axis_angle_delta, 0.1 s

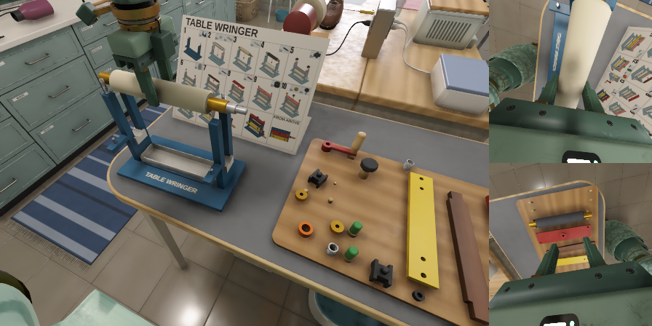R 507 -458 290, -1 -1 -100, -100 -5 1, 48. L 476 354 237, 0 0 -100, 100 6 0, 44. Base. Head 25 49. Camera 170 33 494, 60 28 -75, 42 -91 0

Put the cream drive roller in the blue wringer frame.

right position: 0.0 0.0 0.0
left position: 0.0 0.0 -1.4; rotation: -0.82 -0.51 -0.24 0.1; gripper: 3.4
base: 0.0 0.0 0.0
